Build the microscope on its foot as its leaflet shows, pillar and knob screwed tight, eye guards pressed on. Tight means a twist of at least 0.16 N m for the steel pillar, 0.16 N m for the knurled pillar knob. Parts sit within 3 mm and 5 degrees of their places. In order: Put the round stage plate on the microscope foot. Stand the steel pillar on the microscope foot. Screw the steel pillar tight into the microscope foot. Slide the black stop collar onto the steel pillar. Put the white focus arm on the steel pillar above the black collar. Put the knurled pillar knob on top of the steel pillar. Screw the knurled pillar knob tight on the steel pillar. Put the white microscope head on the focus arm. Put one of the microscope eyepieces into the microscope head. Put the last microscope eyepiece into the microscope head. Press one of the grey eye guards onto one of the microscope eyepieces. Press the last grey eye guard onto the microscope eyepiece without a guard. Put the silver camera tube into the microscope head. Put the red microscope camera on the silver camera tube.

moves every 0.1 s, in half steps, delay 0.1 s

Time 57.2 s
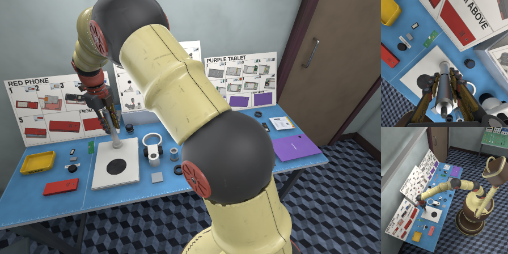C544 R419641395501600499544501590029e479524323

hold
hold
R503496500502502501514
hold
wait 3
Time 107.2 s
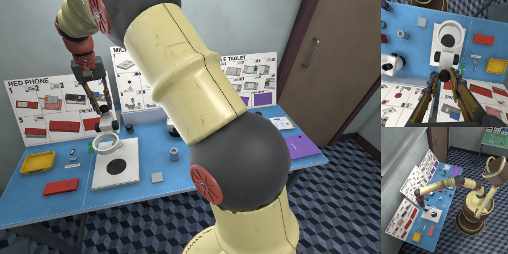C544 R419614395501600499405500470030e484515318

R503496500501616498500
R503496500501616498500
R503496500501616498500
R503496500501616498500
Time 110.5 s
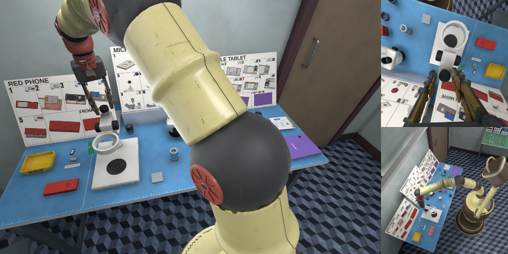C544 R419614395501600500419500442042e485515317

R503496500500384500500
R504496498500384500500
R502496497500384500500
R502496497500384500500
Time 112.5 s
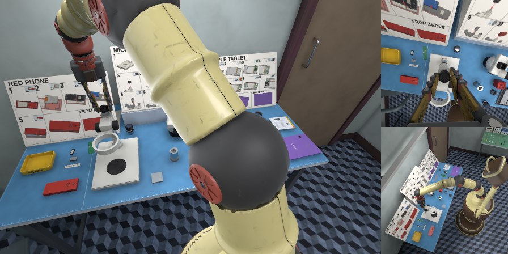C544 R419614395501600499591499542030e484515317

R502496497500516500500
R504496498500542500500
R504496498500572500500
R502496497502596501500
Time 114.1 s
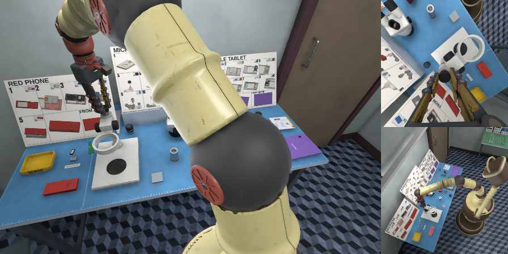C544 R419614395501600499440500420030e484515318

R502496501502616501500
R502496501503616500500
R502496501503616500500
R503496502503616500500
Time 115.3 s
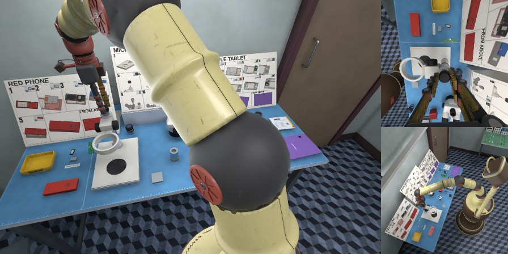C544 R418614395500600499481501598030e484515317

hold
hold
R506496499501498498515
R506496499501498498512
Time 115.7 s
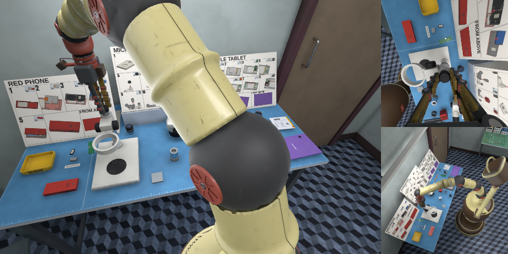C544 R418614395500600499493501600030e485515317

hold
hold
R501496498500500500500
hold
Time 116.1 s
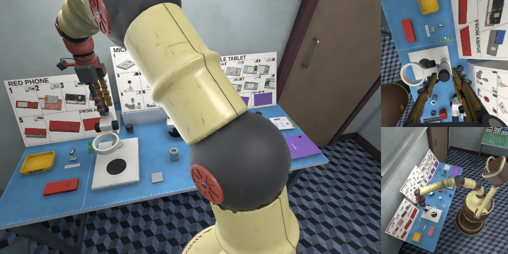C544 R419614395501600499493501600042e484515317

R502496497500496500500
R504496498500472500500
R504496498500444500500
R504496498500414500500
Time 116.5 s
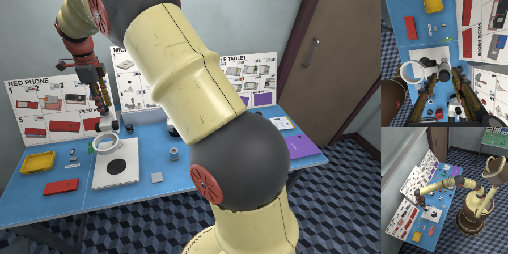C544 R419614395501600499480501598042e484515317

R502496497500396500500
R502496497500386500500
R501496498500384500500
R503496500499384502500
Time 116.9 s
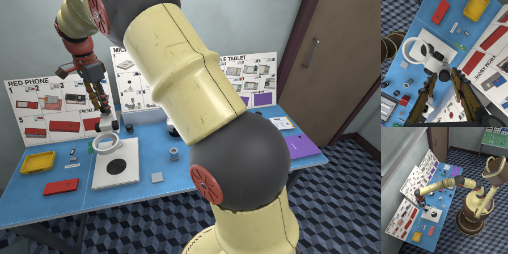C544 R419614395501600500419501558042e484515317

R503496500499384502500
R504496498500384500500
R502496497500386500500
R502496497500386500500
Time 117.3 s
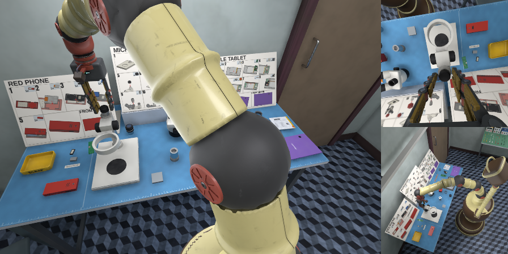C544 R419614395501600500402501479042e485515317

R503496500500384500500
R503496500500384500500
R502496497500384500500
R502496497500384500500
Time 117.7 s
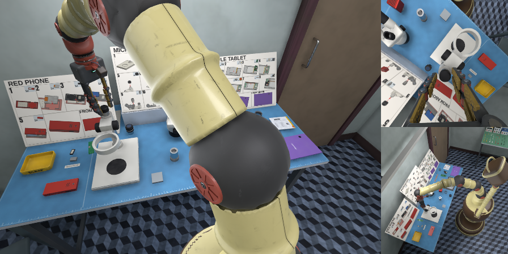C544 R419614395501600499459500409042e484515317

R502496497500384500500
R501496498500386500500
R501496498499386502500
R501496498499384502500
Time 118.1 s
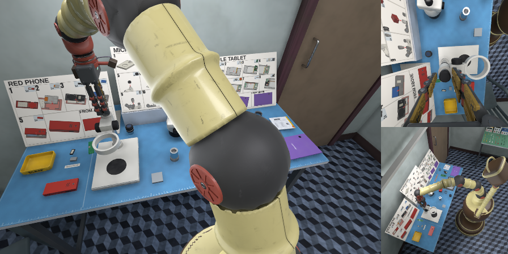C544 R419614395501600500530499404042e484515317

R504496498500384500500
R504496498500384500500
R502496497500384500500
R502496497500386500500
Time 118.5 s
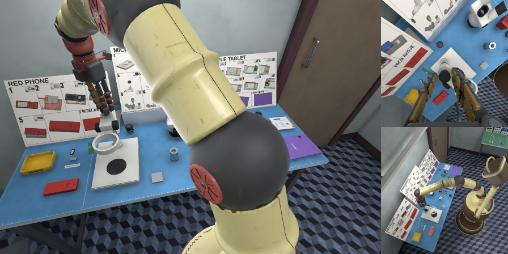C544 R419614395501600499595499468042e484515318

R502496497500388500500
R502496497499402502500
R502496497499424502479
R504496498500458500500
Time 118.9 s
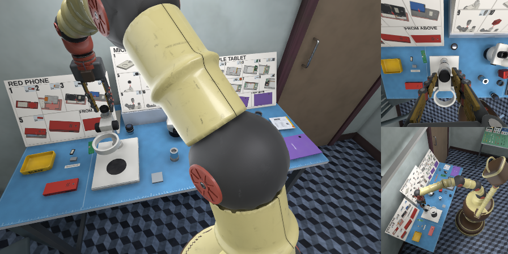C544 R419614395501600499595499531042e484515317

R503496500502484501500
R501496498
hold
hold
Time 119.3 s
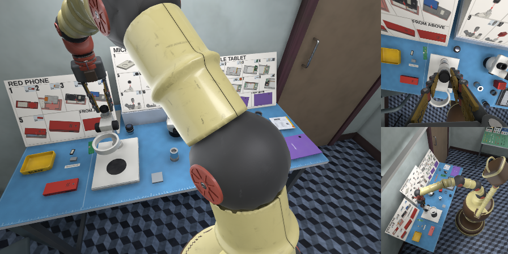C544 R419614395501600500590500543031e484515317

hold
hold
R504496498500506500500
R504496498500528500500
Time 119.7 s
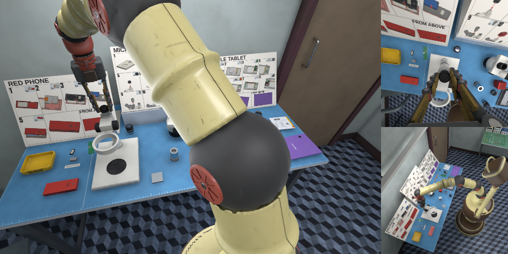C544 R419614395501600500591500542030e484515317

R504496498500556500500
R504496498500586500500
R502496497500604500500
R502496497500614500500
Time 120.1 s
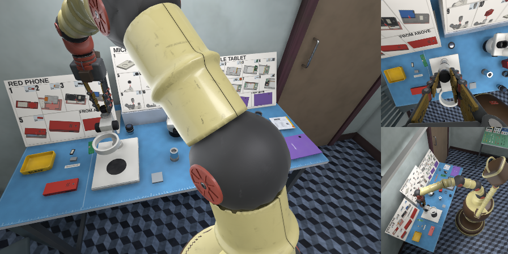C544 R419614395501600500600499497030e485515317

R502496497500616500500
R501496498500616500500
R501496498500616500500
R501496498500616500500
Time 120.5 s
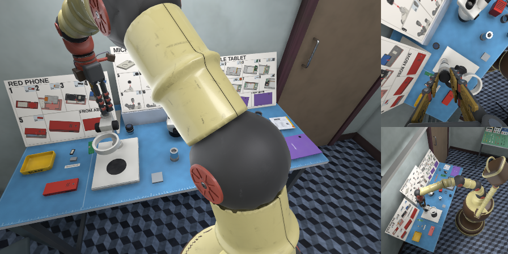C544 R419614395501600499565499424030e484515317

R501496498500616500500
R501496498500614500500
R500496500500614500500
R500496500501616498500
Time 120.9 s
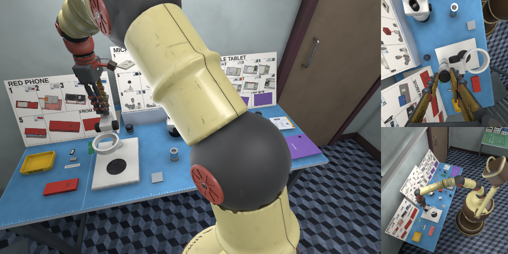C544 R419614395501600499489499401030e484515318

R500496500503616500500
R502496501502616501500
R502496501502616501500
R502496501503616500500
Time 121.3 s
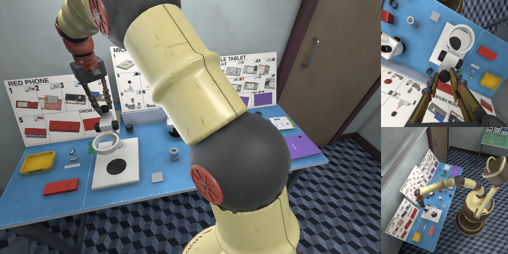C544 R419614395501600499419500442030e484515318

R502496501503616500500
R503496500502618501500
R503496500502618501500
R503496500502620501500
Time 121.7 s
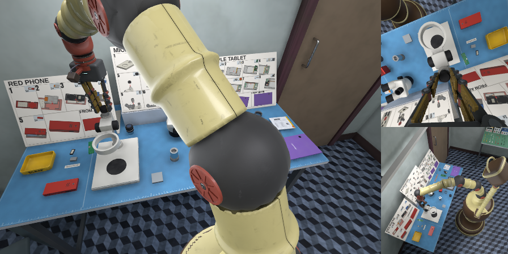C544 R419614395501600499402501519030e484515317

R503496500500620500500
R503496500502620501500
R503496500502616501500
R503496500500600500500
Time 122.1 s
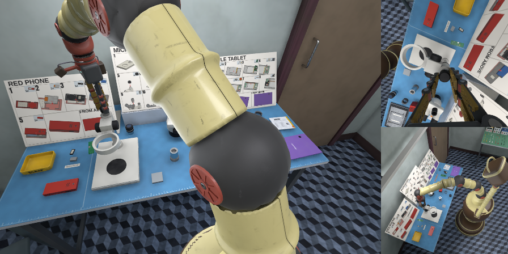C544 R419614395501600499449501586030e484515318

R503496500500578500500
R503498500501546498500
R503498500503520500500
hold
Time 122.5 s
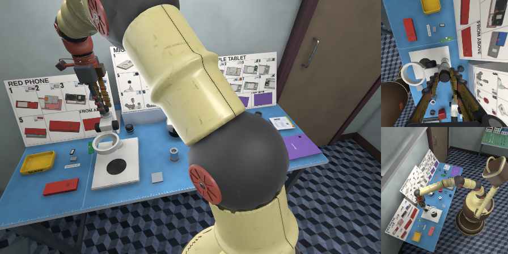C544 R419614395501600499491501600030e484515318

hold
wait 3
R504496501502502501515
hold
hold
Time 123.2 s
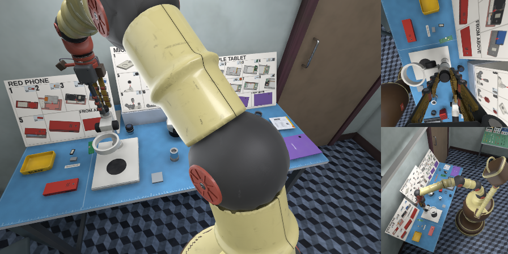C544 R419614395501600499493501600030e484515318

hold
hold
hold
R502490494
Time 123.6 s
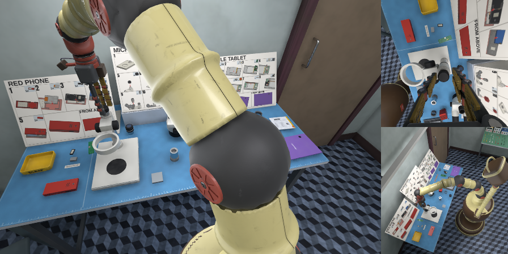C544 R419614395501600500493501600045e485515318

R502480497
R512464501500500500540
R527448508500500500540
R556442519500500500540
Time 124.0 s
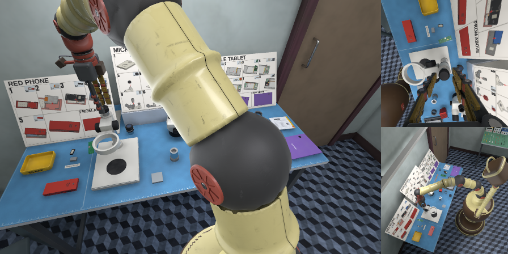C544 R420610396501600500493500600045e486513316

R589444532500500500540
R613450540500500500540
R620450545500502500540
R618452544498502499540
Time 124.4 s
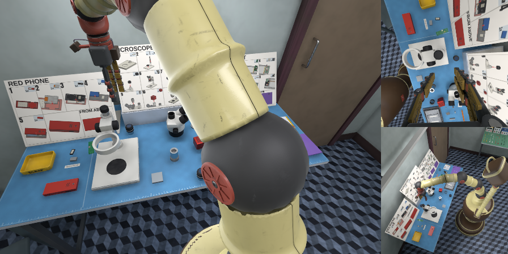C544 R439599403500600500493500600063e497507316

R618452544498502499540
R620456545500500500540
R622466545501500498540
R613500540500502497538
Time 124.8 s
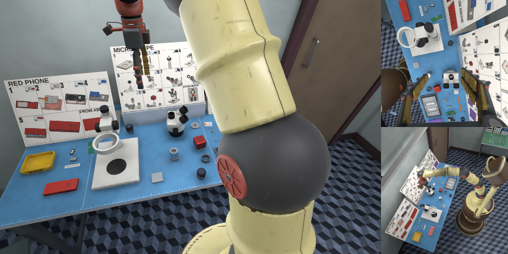C544 R460591411499600499494501600094e506505317

R593550534
R566596526501502498500
R542622515501502498500
R526626505
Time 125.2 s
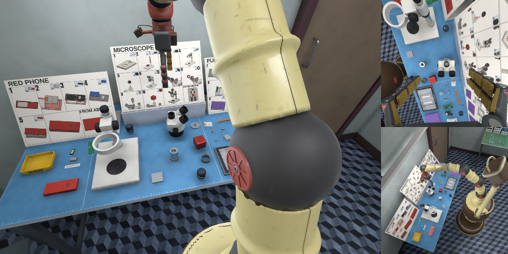C544 R480603419500600499496501600132e512508322

R519624502
R518610504503502500500
R516592502
R512568501
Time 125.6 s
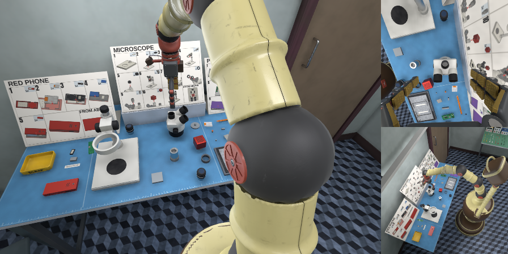C544 R484625420500600499497501600132e512513328

R507544498
R504522498
R502506497
hold
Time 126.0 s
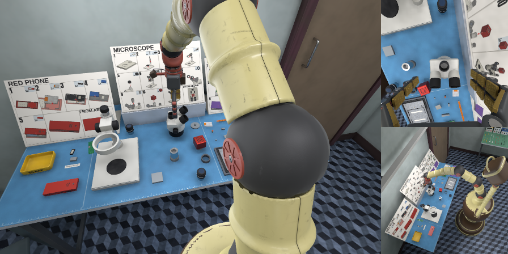C544 R486636420500600499497501600132e512516331

hold
hold
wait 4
R501510498
R501524498
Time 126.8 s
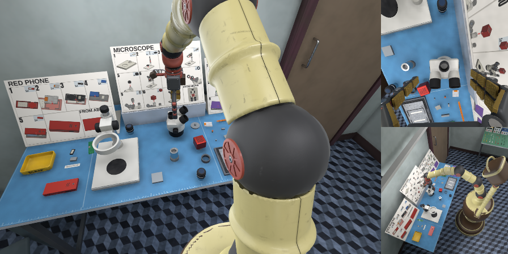C544 R485637420500600499497501600132e511516331

R500542497
R501552498
R502558497
R502556497
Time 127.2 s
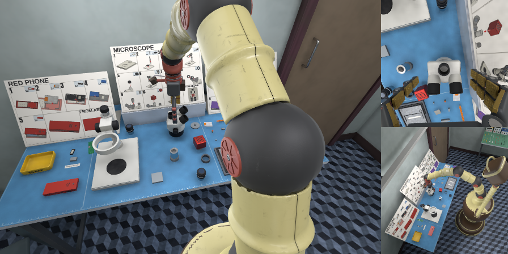C544 R485647420501600499497501600132e510521335

R502552497
R502544497
R502532497
R501522498
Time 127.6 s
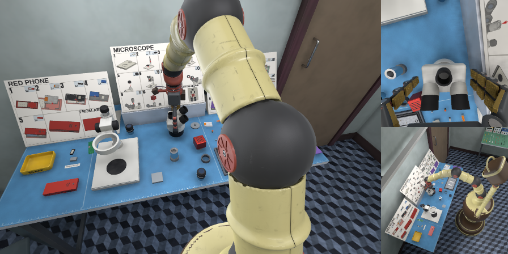C544 R485656420501600499497501600132e509525338

R501514498
R501512498
hold
hold
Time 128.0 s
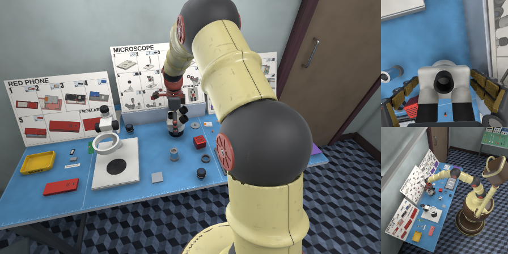C544 R485661420500600499497501600132e509527339

Re498504516
R502498497500500500474
hold
hold
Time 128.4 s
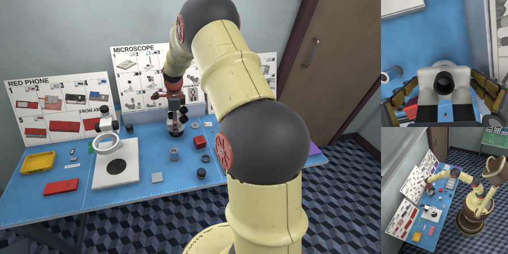C544 R485661420500600499497501600132e509527340

hold
hold
hold
hold
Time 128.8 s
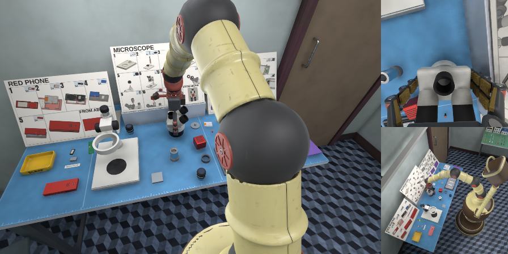C544 R485661420501600499497501600115e509527340

hold
hold
hold
hold
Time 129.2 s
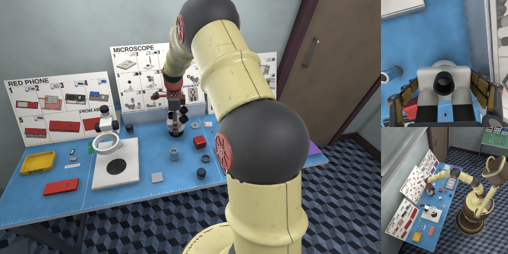C544 R485661420501600499497501600115e509527340

hold
R504486498
R502472497
R498452496500492500500
R492434494502478501500
R484430482502454501500
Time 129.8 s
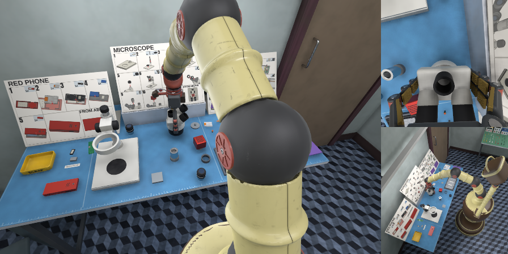C544 R485657419501600499493501600115e509525338

R475440473500432500500
R467446467500416500500
R464450465499410502500
R464446465499408502500
